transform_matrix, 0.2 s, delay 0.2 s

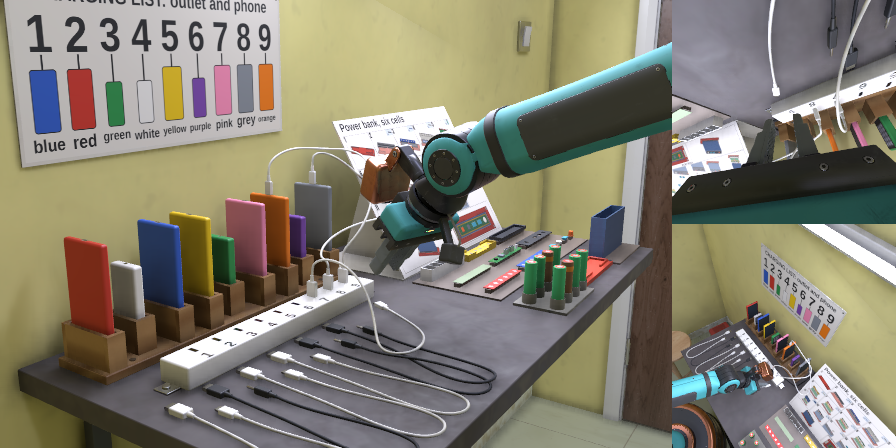R 639 -5 78, 64 -6 -77, 10 100 0, 26. Base. Camera -55 753 384, 71 -67 -23, -69 -73 -1
matrix: -0.763 0.098 0.639 0.639 0.077 0.995 -0.060 -0.005 -0.641 0.004 -0.767 0.078; gripper: 0.026
base: 0.000 0.000 0.000

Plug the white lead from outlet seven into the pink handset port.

matrix: -0.750 0.212 0.627 0.640 0.164 0.977 -0.135 -0.010 -0.641 0.002 -0.767 0.061
